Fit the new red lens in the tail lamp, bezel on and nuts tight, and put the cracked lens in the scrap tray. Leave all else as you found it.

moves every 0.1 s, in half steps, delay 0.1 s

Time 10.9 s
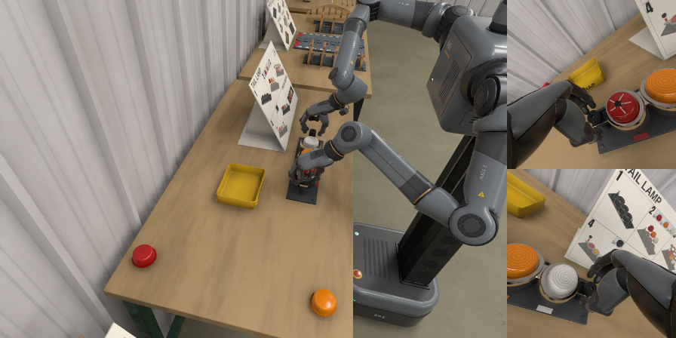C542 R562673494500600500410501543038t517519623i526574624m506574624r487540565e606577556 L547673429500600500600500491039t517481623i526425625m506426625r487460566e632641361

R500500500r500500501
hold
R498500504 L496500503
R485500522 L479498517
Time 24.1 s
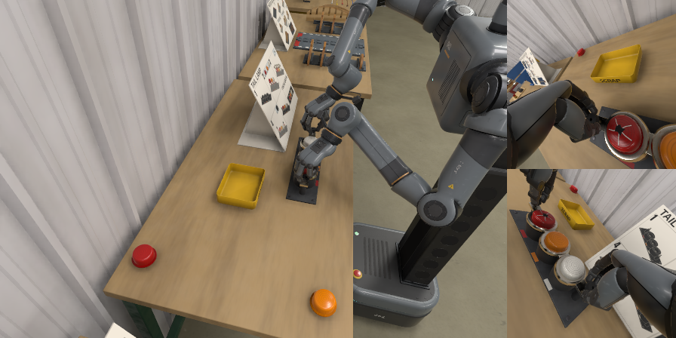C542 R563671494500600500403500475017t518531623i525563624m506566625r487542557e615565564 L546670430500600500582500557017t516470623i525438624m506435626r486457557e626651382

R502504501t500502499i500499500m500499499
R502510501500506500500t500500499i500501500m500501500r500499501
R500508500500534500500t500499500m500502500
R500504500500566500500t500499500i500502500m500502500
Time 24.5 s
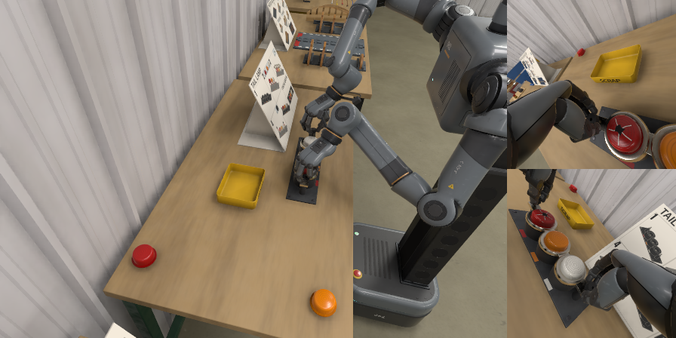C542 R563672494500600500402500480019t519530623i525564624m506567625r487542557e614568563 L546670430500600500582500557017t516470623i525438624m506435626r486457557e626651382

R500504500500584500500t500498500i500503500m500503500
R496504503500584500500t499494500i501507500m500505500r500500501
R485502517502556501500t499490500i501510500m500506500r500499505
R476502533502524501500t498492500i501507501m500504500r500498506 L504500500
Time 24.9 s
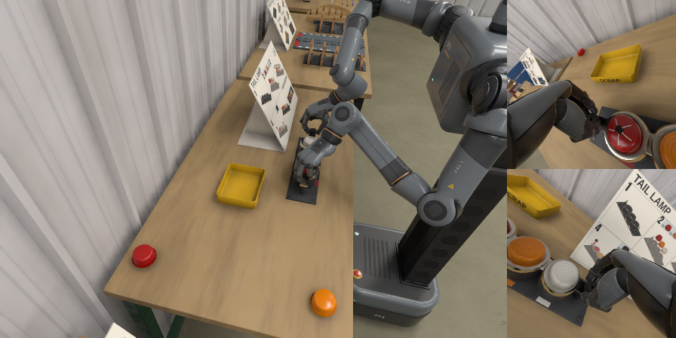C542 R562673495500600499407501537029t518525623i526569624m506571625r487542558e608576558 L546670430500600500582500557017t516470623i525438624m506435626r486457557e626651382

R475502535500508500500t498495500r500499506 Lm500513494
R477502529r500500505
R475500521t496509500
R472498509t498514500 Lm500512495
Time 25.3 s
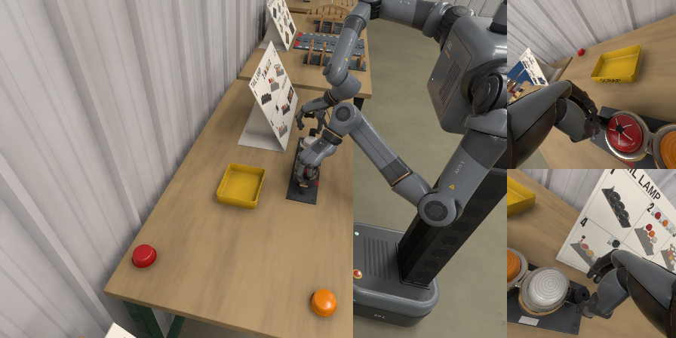C542 R557673500501600499410501543052t516506624i526574625m506574625r487540565e609576559 L546670430500600500582500557017t516470623i525438624m506435625r486457557e626651382

R470498499t500520499r500500501
R471498491t502526499
R474496485t505531499 Lt502491497i500505498m500507497
R475492482t509534498 Lm500506498
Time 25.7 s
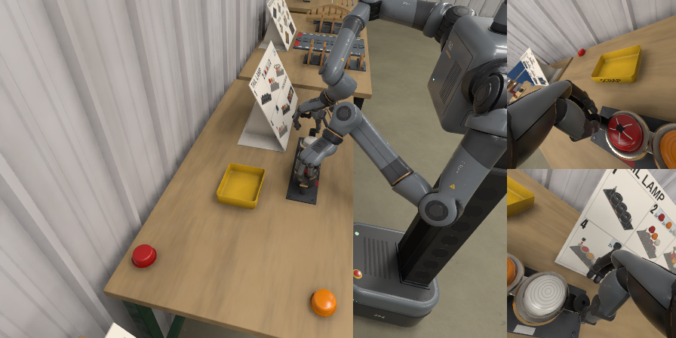C542 R555673499502600500410502543058t508500622i526574625m506574625r487540567e607577557 L547669430499600500582500557010t515464622i525437625m506437624r486457557e626651382

R482490478t513538497 Lt502498499
R490490475t517540496 Lt502497499
R498492481t519542495 L498504499
R504494495t515541493
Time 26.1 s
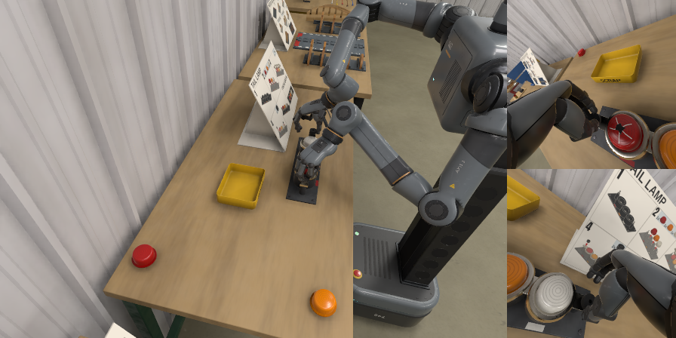C542 R556672494501600499410501543044t516513624i526574625m506574625r487540567e605577555 L547669430500600500582500557010t516464621i525437624m506437625r486457557e626651382

R516502512t505524493 L500504504t501494499i500506499m500506498
R520504518t497491503 Lt501492498i500504499
R514502522t493478506
R506504525t491471507 Lt501495499i500504499
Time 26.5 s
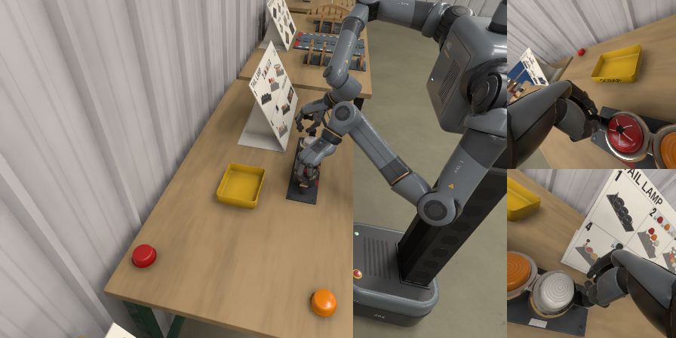C542 R558672496500600499410500543011t525546616i526574625m506574625r487540567e606577557 L546669430500600500582500557009t516465622i525439624m506439624r486457557e626651382

R503508526t489468507 Lt501497500i500503500m500504499
R500510524t488465505 L503504504t501498500i500501500m500503499
R496512514t488465504e500498500 Lt501500500m500502499
R489510499t492468501 Lt501502500i500501500m500502499r500501501
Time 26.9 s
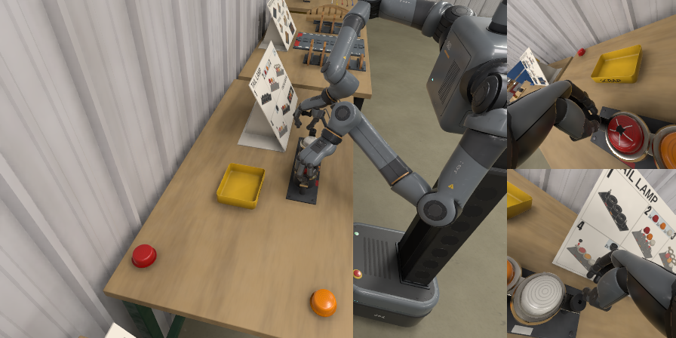C542 R555672502500600500410500544031t515527623i526574625m506574625r487540567e609575560 L546669430500600500582500557010t516465622i525438625m506438625r486457557e626651382

R481502484t498478499 L503504499t501504501r500501502
R482500478t502490499 Lt501504501r500502503
R489498473t506497500 Lr500501504
R494494466t511504502 Lm500502499
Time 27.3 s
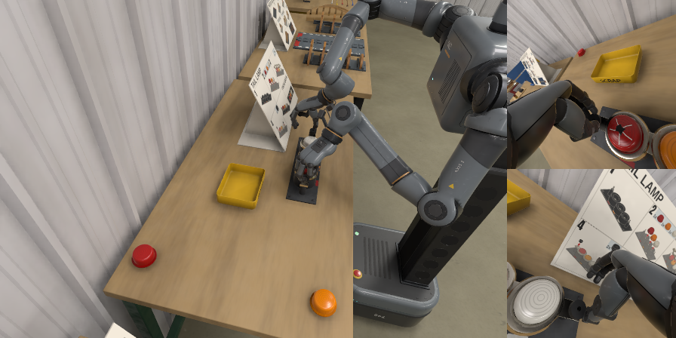C542 R553673501501600500410501543056t504501622i526574625m506574625r487540567e608576558 L547669430500600500582500557012t516467622i525438625m506437625r487458558e626651382

R501492461499500502500t514509503 Lr500500503
R505492461t518499502i500496500m500497500 L501506498m500504499r500500501
R509492471t516500503i499491500m500491500 Lt501498499i500504498m500506498
R519498489t507503501i500498499m500499499 Lt500501501i500501500m500501500r500501505
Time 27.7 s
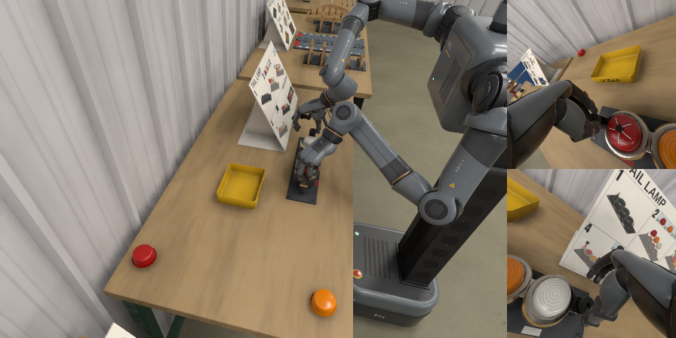C542 R554672495500600500409500542057t514499623i526572625m506573625r487540567e605576555 L547669430500600500582500557015t517469623i525437625m506437625r487459562e626651382

R538502500500506500500t501509501i500497499m500497499r500500499 Lt500500501i500499500
R547500504500508500500t500514500i500497498m500497498r500500497
R530498501500502500500t500503500i500496501m500496501r500500501 L502504501r500500501
R510500498500494500500t500503500i500498501m500496501r500500501
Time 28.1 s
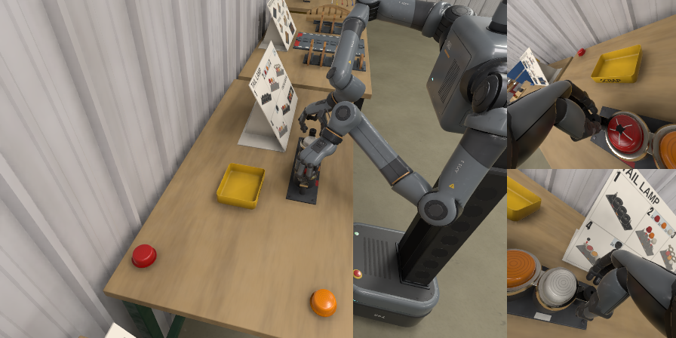C542 R562672494500600500411500545041t517509624i525567624m506567623r487540565e606576556 L547669430500600500582500557015t517469624i525437625m506436625r487460567e626651382

R500502500501490498500t500506500i500498501m500497501
R501500503501482498500t500513500i500497500m500501500 Lm500501499
R502500501500456500500t500514500i500497500
R501500498500428500500t500515500i500499500 Li500501499m500502499
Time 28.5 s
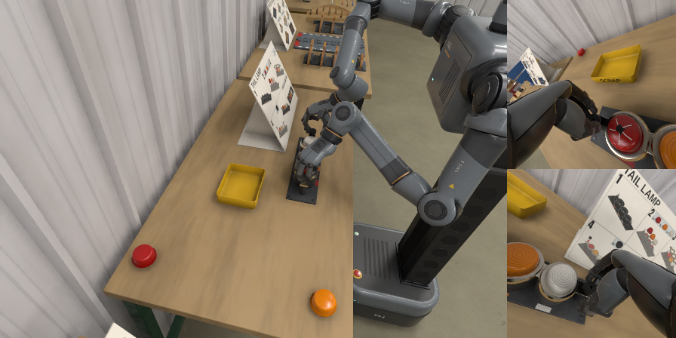C542 R562672494500600500407500538035t517514624i525565625m506566625r487540567e607575557 L547669430500600500582500557015t517469624i525437625m506437625r487460567e626651382

R503496499500422500500t500503499i500497499m500498499
R501492503498430499500t500504499i500495499m500495499r500500499
R501492503498454499500t501506498i499492498m500493498r500500497 Li500501500m500502500
R500494500497478501500t501509498m500493498
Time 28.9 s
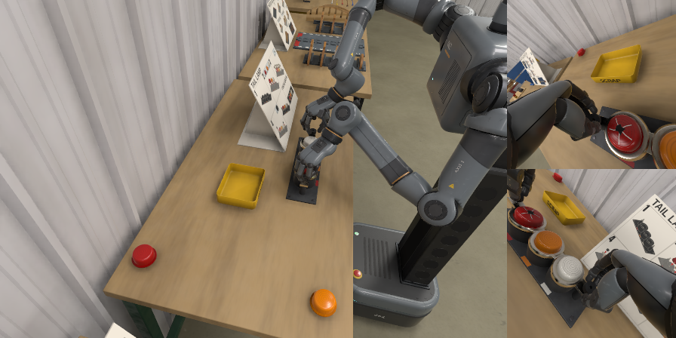C542 R562671495500600500402500481023t517525623i525565625m506565624r487540566e615567564 L547669430500600500582500557015t517469624i525437624m506437624r487460567e626651382

R503498499500492500500t501510498i499490498m500492498r500500497
R503496499500498500500i499489497r500500497 Li500501500
Rr500500497
R503498499m500493497r500500497
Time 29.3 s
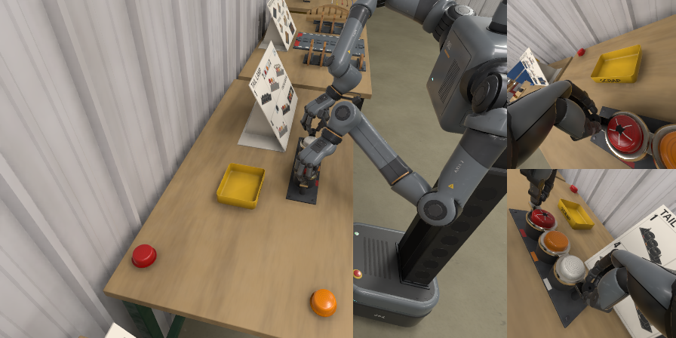C542 R562671495500600500403500475018t517529623i525563625m506563625r487540563e615566564 L546669430500600500582500557015t517469624i525437624m506437625r487460567e626651382

Rt500506498i499492498m500495498 Li500501500
R503504499t500502499i500497499m500498499r500500501
R503508499500506500500t500499500i500501500m500501500 Lm500502499
R503508499500536500500t500499500i500502500m500502500e486520491
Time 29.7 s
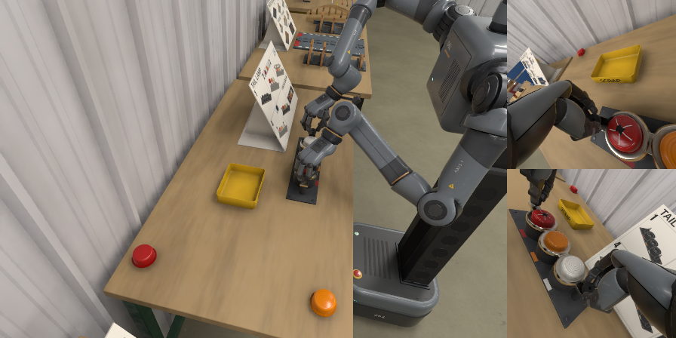C542 R562671494500600500403500476019t517528623i525564625m506563624r487540561e615567564 L547669430500600500582500557015t517469624i525437625m506437625r487460567e626651382

R503508499499566497500t500498500i500502500m500502500e475532482
R498506499500584500500t500498500i500502500m500502500e465540470
R496504503500586500500t500494501i501507500m500506500r500500501 Lt500500499
R485502517500558500500t500492501i501511499m500510500r500500503 Li500502500
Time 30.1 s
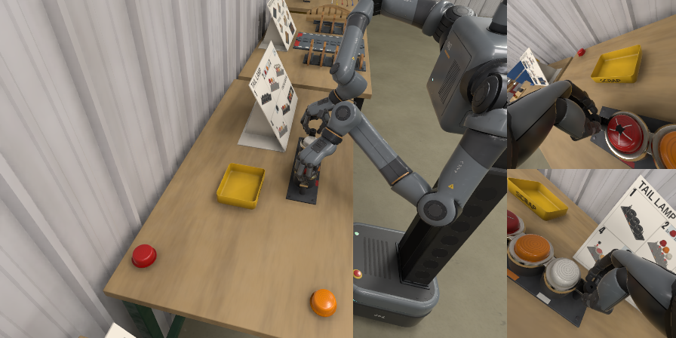C542 R562672495500600499405500532026t517525623i525568626m506567625r487540562e608575559 L547669430500600500582500557015t517469624i525437625m506437624r487460567e625652382

R474502532502526501500t500494501i501508499m500508500r500500504 L502504501
R473502534t500498500i500503499m500503500
R476502528r500500502
R474502517t501509499i500499500 Lt500500501m500503500
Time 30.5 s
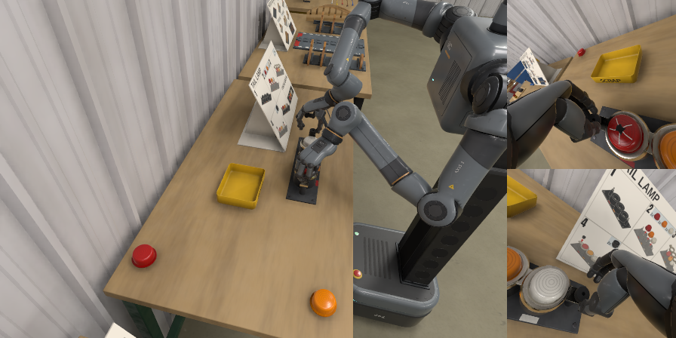C542 R558673500500600500410500543047t515511624i526575624m506575625r487540565e609576559 L547669430500600500582500557015t517469623i525437625m506437624r487460567e626652382

R471502506t502512499r500500501
R470500493t505513499
R474498481t507512500
R485496471t508508500
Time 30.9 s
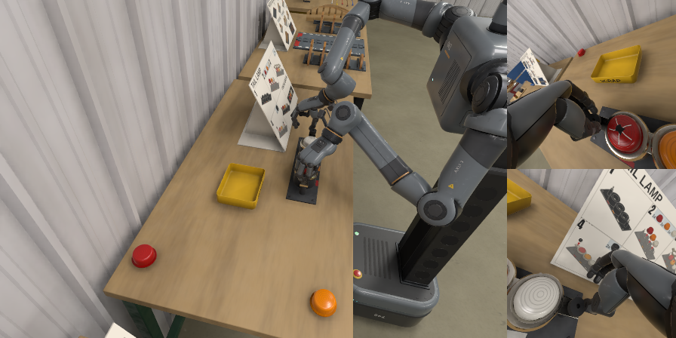C542 R553673501500600500409500542033t514524622i526574625m506574625r487540566e608576558 L547669430500600500582500557015t517469624i525437625m506437625r487460567e625652382

R497498470t507502501 Lm500503499
R502500481500502500500t504497501 Li500501499
Rt501496501
R500500500t498494501 Lm500502499
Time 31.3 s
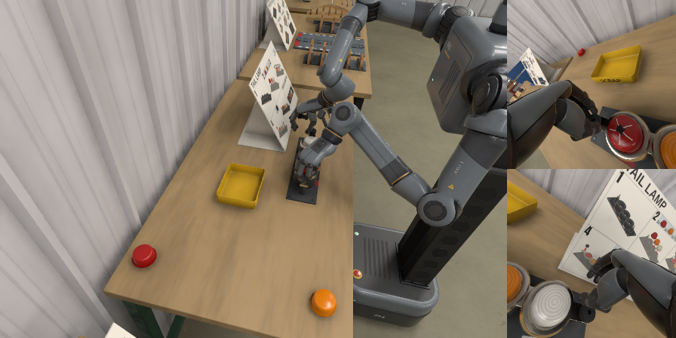C542 R552672496500600500410500543032t521526623i526574625m506574625r487540567e606577555 L547669430500600500582500557015t517470624i525438624m506438625r487460567e625652382

Rt496494500 L500500500
Rt496493500
R502500501t496493500 Lm500502499
Rt496492500
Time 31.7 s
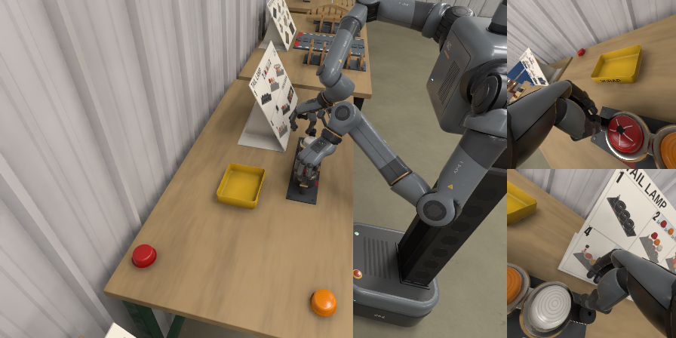C542 R551672496500600500410500543035t519523623i526574625m506574625r487540567e605577555 L546669430500600500582500557015t517470624i525438624m506438624r487460567e625652382

Rt495492500 Lt500499499m500502499
Rt495492500
R500500500t495492500 Lt500498499
R496500500t494491501 Lm500501499
R497500501
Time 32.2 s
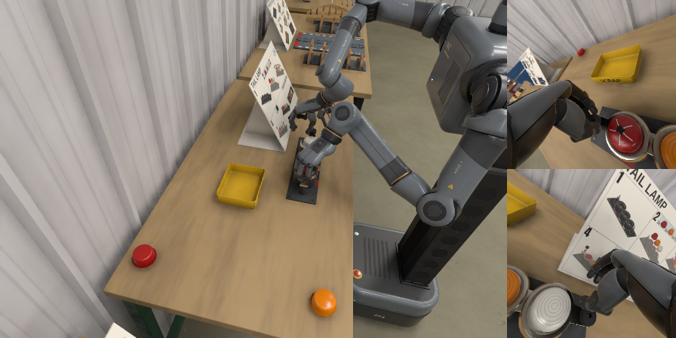C542 R550672496500600500410500543038t517519623i526574625m506574625r487540567e605577555 L546669430500600500582500557015t517470623i525438624m506438624r487460567e625652382

R500498500 Li500500501
R504490502
R504480502
R504478502 Lm500501500
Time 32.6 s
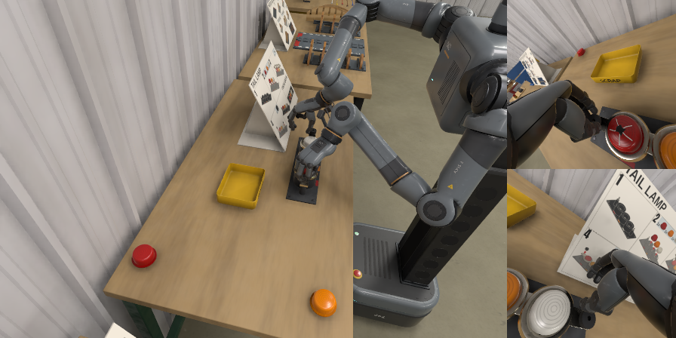C542 R550670496500600500410500544040t516517624i526574625m506574625r487540567e606576555 L546669430500600500582500557015t517470623i525438625m506438624r487460567e625652382

R504482502t497497499 Lt501498500
R502490501 Li500500499
Rt501501500
Rt503504500
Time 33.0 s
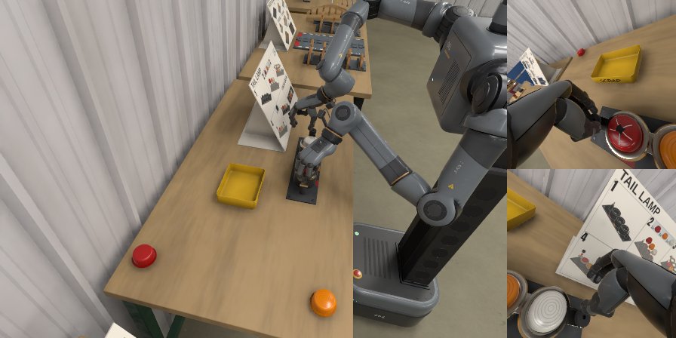C542 R551668496500600500410500543043t513515623i526574625m506574625r487540567e606575556 L547669430500600500582500557015t517469623i525437625m506437624r487460567e625652382

hold
Rt502503500 Lt500498501
Rt501502500 Li500501500
R503500499 Lm500502500
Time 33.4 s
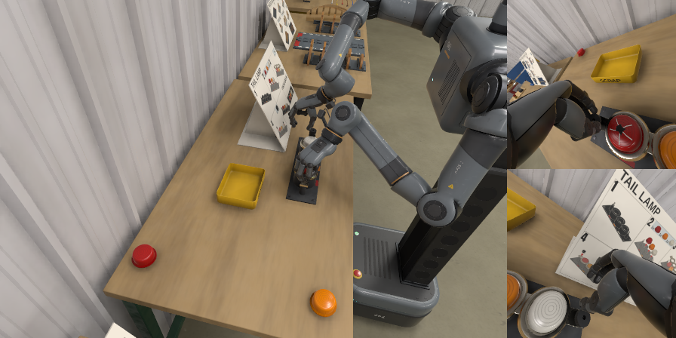C542 R551668496500600500410500543039t516519624i526574625m506574625r487540567e606575556 L547669430500600500582500557015t517469624i525437624m506437625r487460567e625652382

R510500498 Lt499499500
R519498498 Lt499499499
R529498496 Li500501500
R534500494 Lt500499499m500502499
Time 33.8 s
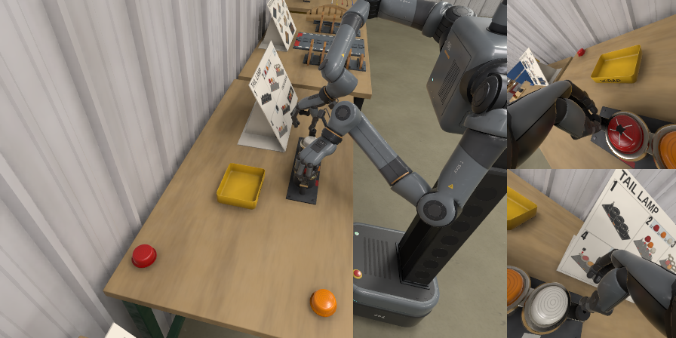C542 R554668496500600500410500543038t516519624i526574625m506574625r487540567e607574556 L546669430500600500582500557015t516469624i525437625m506437625r487460567e625652382

R535500492
R532500493
R524500496
R517500497
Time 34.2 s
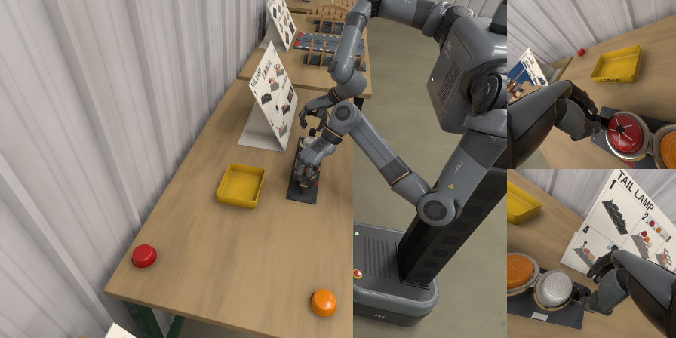C542 R561668494500600500410500543038t516519624i526574625m506574625r487540567e607574557 L546669430500600500582500557015t517469624i525437625m506437625r487460567e625652382

Lt500499499
R502502501 Lm500502499
R500510500
R500520500
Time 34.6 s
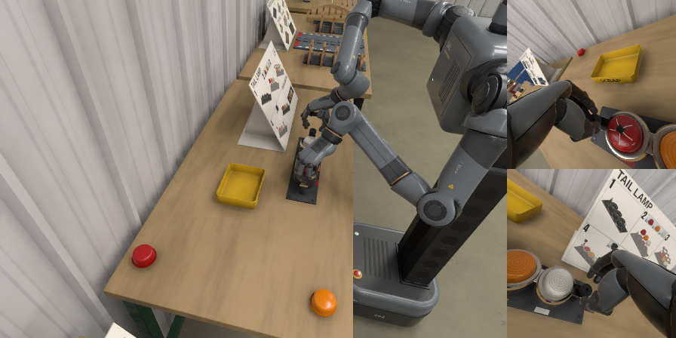C542 R562669494500600500410500543038t516519624i526574625m506574625r487540567e607574557 L546669430500600500582500557015t517469623i525437625m506438625r487460567e625652382

R500520500
R500516500 Lt500499500
hold
R502504501
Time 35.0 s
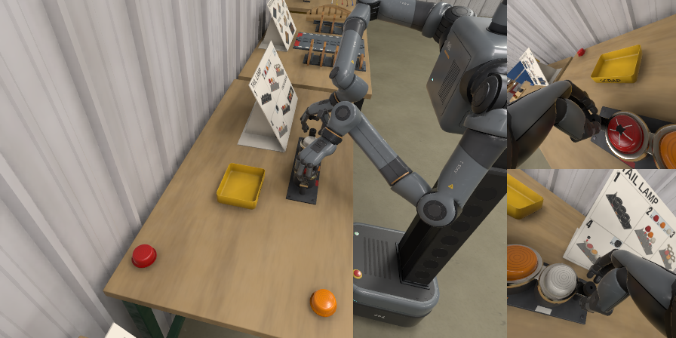C542 R562672494500600500410500543038t516519624i526574625m506574625r487540567e606577556 L546669430500600500582500557015t517469623i525437625m506438624r487460567e625652382

hold
Lt500499500
R496500503 Li500501499
R484500519
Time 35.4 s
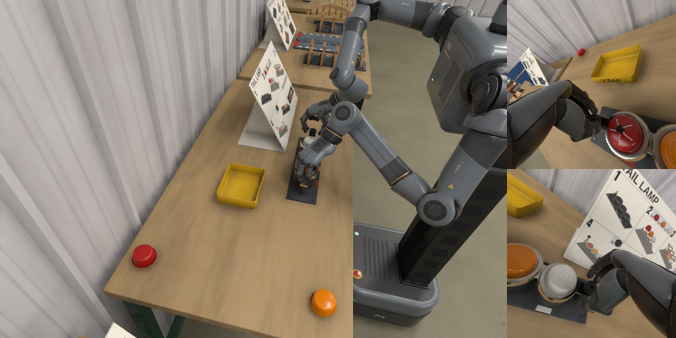C542 R562672494500600500410500543038t516519624i526574625m506574625r487540567e606577556 L546669430500600500582500557015t517469623i525438625m506438624r487460567e625652382

R475502535
R476502533 Lt501499500i500501500
R476502526
R473502514t501509500
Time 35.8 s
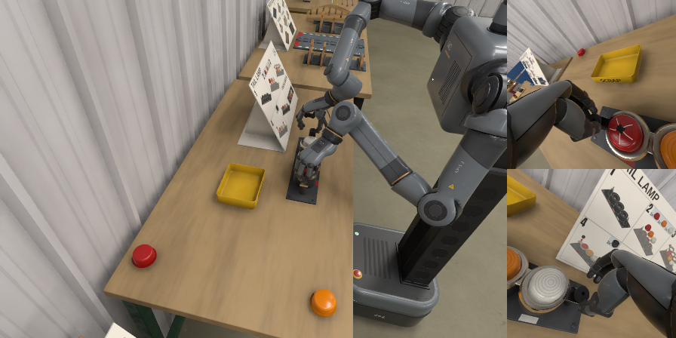C542 R558673501501600500410500543046t514512624i526574625m506574625r487540567e609576559 L547669430500600500582500557015t517469623i525437624m506437625r487460567e625652382

R470500503t503511500 Lt500500501
R471498491t505512499
R475498479499500502500t508512499
R484498468t509508499
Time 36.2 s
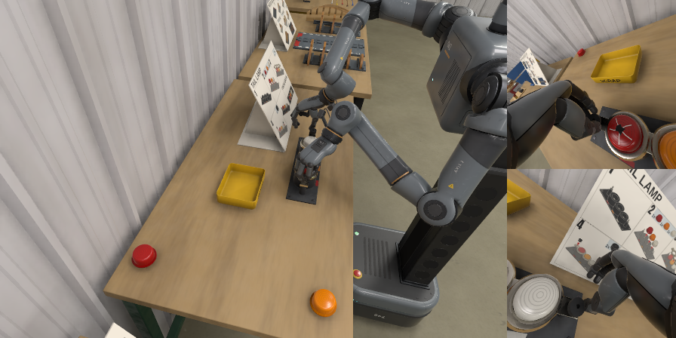C542 R552673500500600500410500543033t515525623i526574625m506574625r487540567e608576558 L546669430500600500582500557015t517469624i525437624m506437625r487460567e625652382

R498498468t506501500
R508496475500500500500t503498501 Li500501500
R517496484t498494501 Lt500499499
R522498491t497494501
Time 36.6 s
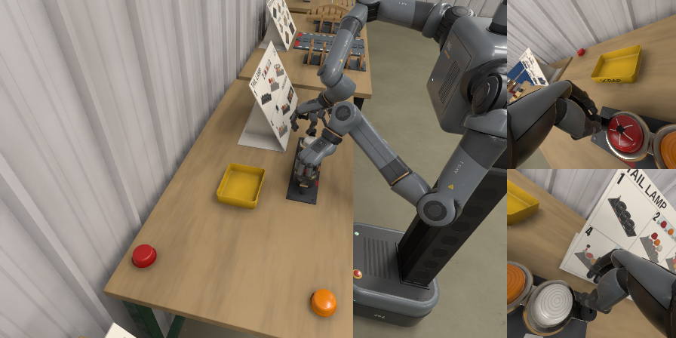C542 R553672495500600500410500543032t521525623i526574625m506574625r487540567e605577555 L546669430500600500582500557015t517469624i525438624m506438624r487460567e625652382

R525500499t496494501 Lt499499499
R524504509t496495500
R520506518t495496500 Lm500501500
R510506529t495500500
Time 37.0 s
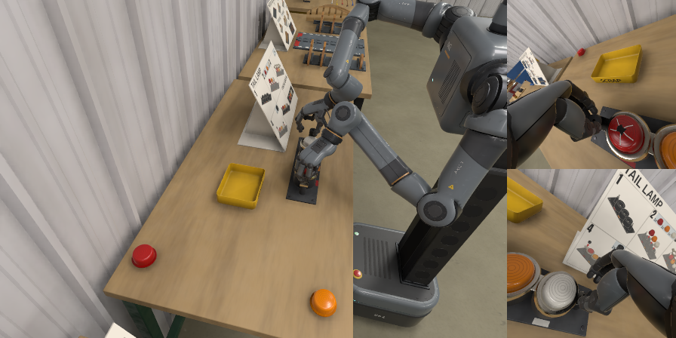C542 R559672495500600500409500543042t518515624i526574625m506574625r487540567e606576556 L547669430500600500582500557015t517469624i525438625m506438624r487460567e625652382

R499504530t496503500 Li500500501
R490502526t498506499
R482502520t500507499
R475502510t502507499 Li500501499
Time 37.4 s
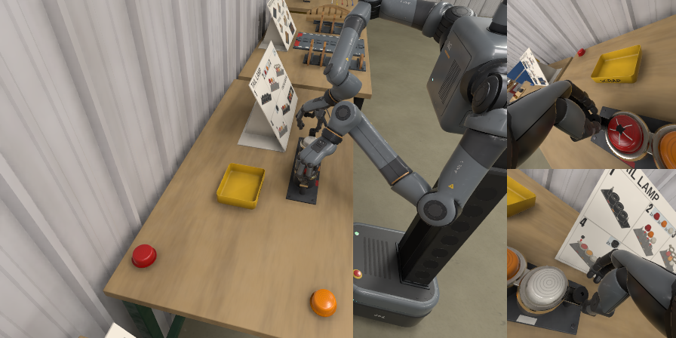C542 R558673501500600500409500543042t512516623i526574625m506574625r487540567e609576559 L547669430500600500582500557015t517469623i525437626m506437625r487460567e625652382

R473500501t504506500
R477498489t505505500
R481498480t506503501
R489498473t506500501
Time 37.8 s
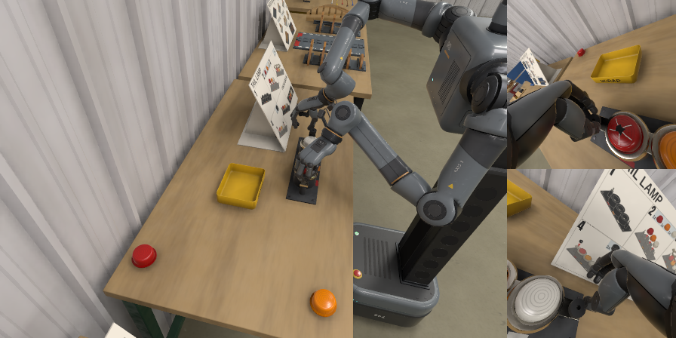C542 R552672500500600500410500543032t514525622i526574625m506574625r487540567e608576558 L546669430500600500582500557015t516469623i525437625m506437625r487460567e625652382

R498498472t505496501
R508498475t504494501 Lt501499500
R515498483t500501501i500497500m500496500
R522500491t498503500i499492500m500491500
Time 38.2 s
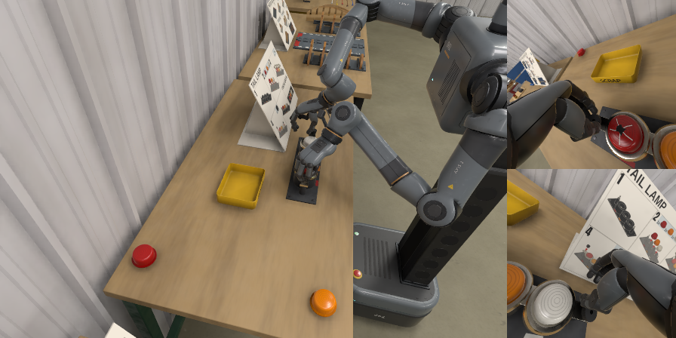C542 R553672495500600500410500543034t520523624i526574625m506573625r487540567e605577555 L546669430500600500582500557015t517469624i525438625m506438625r487460567e625652382

R529500496t497504500i499489500m500489500
R539500501500504500500t496503500i500495500m500494500
R547500504500506500500i500495500m500496500 Lt500499500
R532502506501502498500t496499500
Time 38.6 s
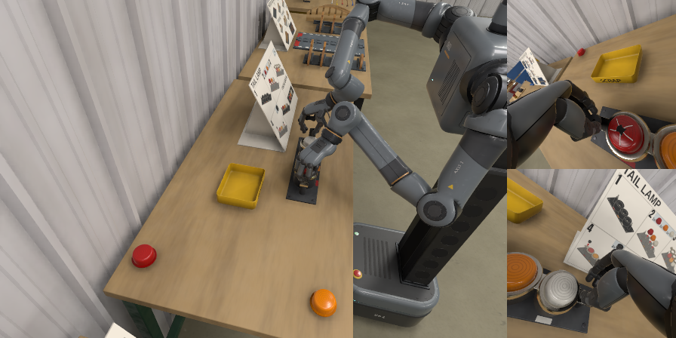C542 R560672493500600500410500544020t520528624i525565625m506564625r487540567e606577555 L546669430500600500582500557015t517469624i525438625m506438625r487460567e625652382

R509502504501494498500t499502499m500497499
R502502501500488500500t501506498i500497499m500493497r500500497 Lm500501499
R503502499500480500500t501511497i500495498m500492497
R502502501500454500500t501511497m500492497r500500497
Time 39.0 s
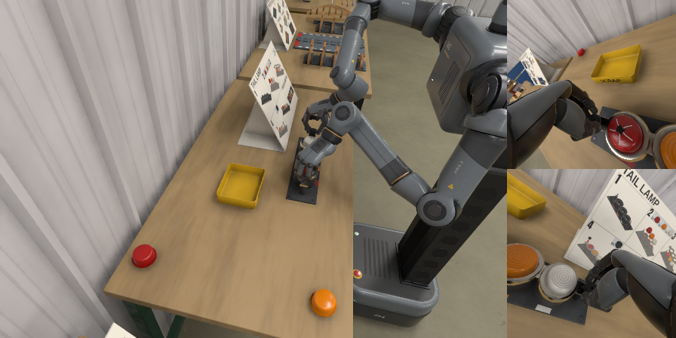C542 R562672494500600500407500537018t518529623i525563624m506564625r487540564e607575558 L546669430500600500582500557015t517469624i525438625m506438624r487460567e625652382

R504500502500428500500t501511497i500494498m500491497r500500497 Lt499499500
R504494502500420500500r500500497
R504492502500430500500r500500497
R502492501498456499500r500500497 Lm500501500
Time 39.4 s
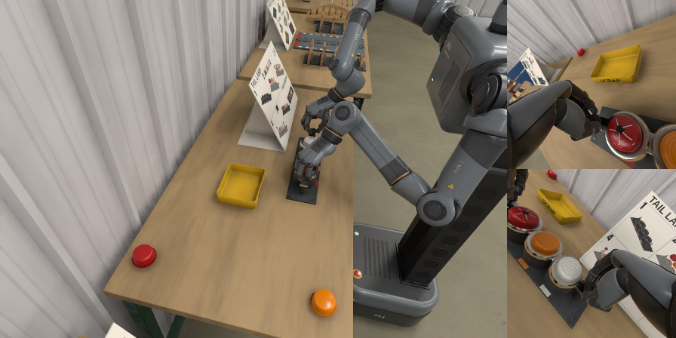C542 R563671494500600500401500484017t519530623i525562624m506564625r487540561e614569564 L546669430500600500582500557015t516469624i525438625m506437624r487460567e625652382

R502496501498480499500 Li500500499
Rr500501497
R500498500 Lm500501500
Lt500500499i500500501
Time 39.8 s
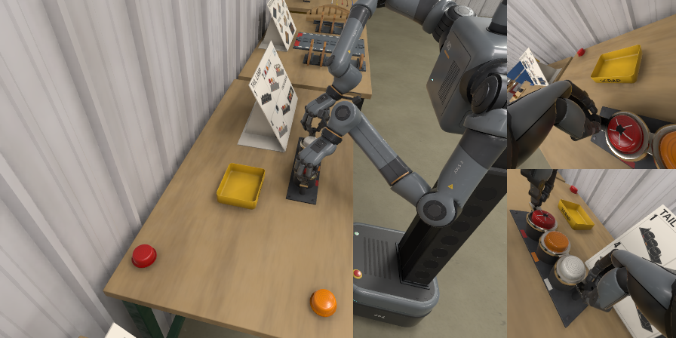C542 R563671494500600500403500475017t519529623i525562624m506564625r487541558e615567565 L546669430500600500582500557015t516469624i525437624m506437624r487460567e625652382

Rr500501499 Li500500501
Lt501504500i500497501m500497500
Lt501510500i501491500m500490500
Lt501513500i501490500m500487500
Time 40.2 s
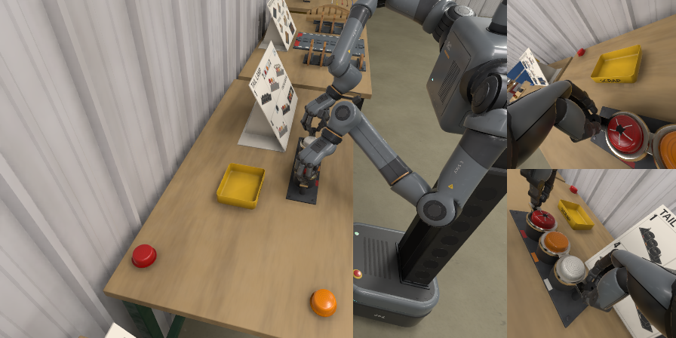C542 R563671494500600500403500475017t519529623i525562624m506564625r487542557e615567565 L546669430500600500582500557021t517472623i525434625m506434625r487460567e625652382

Lm500491500
Lt500503500m500498500
Lt499499500
hold
hold
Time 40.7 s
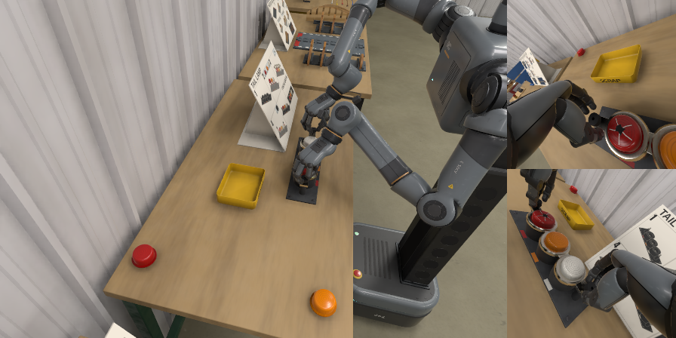C542 R563671494500600500403500475017t519529623i525562624m506564625r487542557e615567565 L546669430500600500582500557036t517480623i526427625m506427625r487460567e625652382

hold
L500502500
L501504498499500502500
L501506498
L501508498
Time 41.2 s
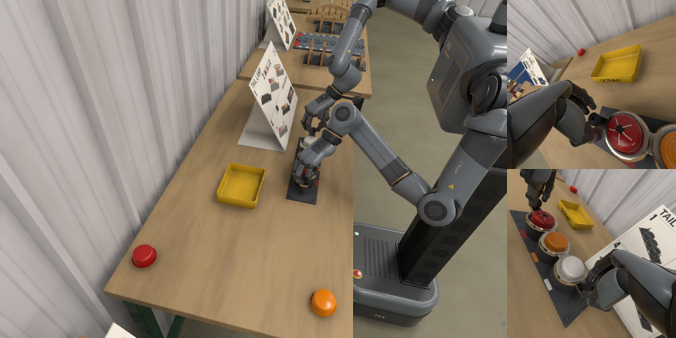C542 R563671494500600500403500475017t519529623i525562624m506564625r487542557e615567565 L546670430500600500582501557036t517480623i526427625m506427625r487460567e626652382

L500510500
L500508500
hold
hold
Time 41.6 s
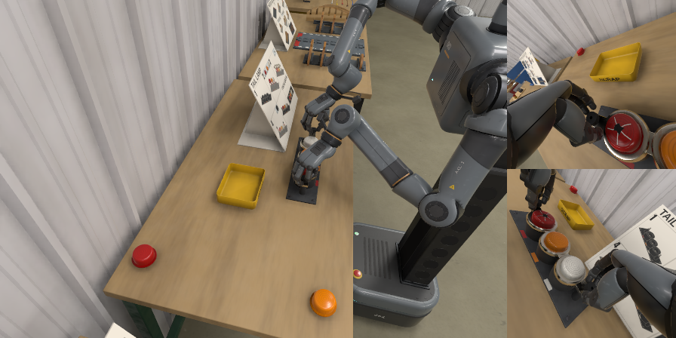C542 R563671494500600500403500475017t519529623i525562624m506564625r487542557e615567565 L546672430500600500582501557036t517480623i526427625m506427625r487460567e627652382

Ri500496499m500490496r500501500 Li500501500
L501502498t500495500i499507500m500506500
Lt500489500i499511500m500511500
L500502500t500496500i500502500m500502500
Lt500501501i500502500m500501500
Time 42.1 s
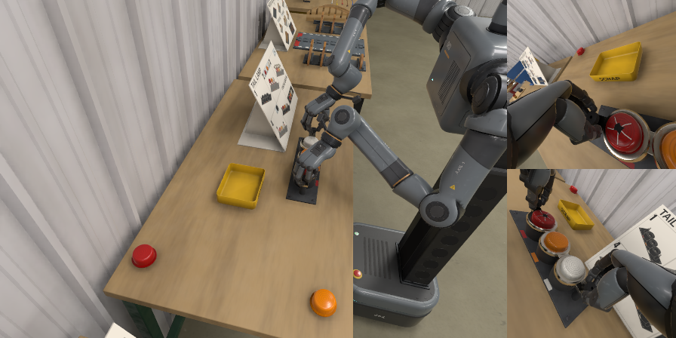C542 R563671494500600500403500475017t519529623i525562624m506564625r486543557e615567565 L546672430500600500582501557021t517472623i525434625m506434625r487460567e627652382

L500500500t500502500i500502499m500501499
Lt501495499i499506499m500505499r500500499
Lt501489497i499507498m500507498r500500497
Lt500495500i500499500m500500501r500500501
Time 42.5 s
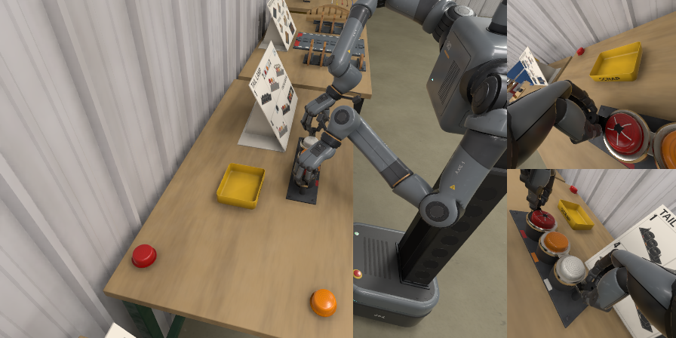C542 R563671494500600500403500475017t519529623i525562624m506564625r486543557e615567565 L546672430500600500582501557019t517472623i525436624m506436624r487460566e627652382

L502500501500498500500t500498500i500501500m500501500r500500501
L502500501500494500500t500494499i500504499m500503499r500500499
L500500500501490498500t501489497i499507498m500506497r500500497
L500498500501486498500
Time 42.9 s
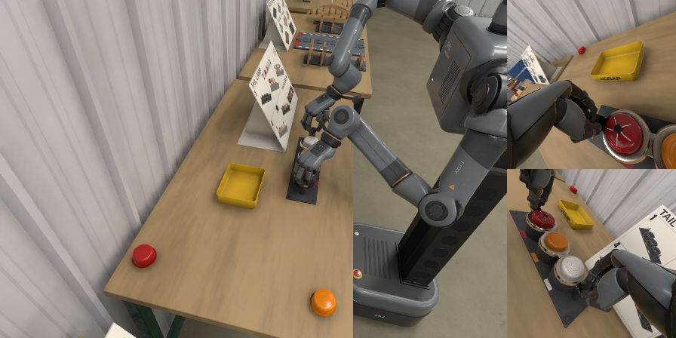C542 R563671494500600500403500475017t519529623i525562624m506564625r486543557e615567565 L546672430500600500580500560018t517471623i525436624m506436624r487460565e626652383

L502494501500488500500t501488497i499507498m500506498r500500497
L502492501499492502500r500500497
L500494500t501489497
L500496500r500500497
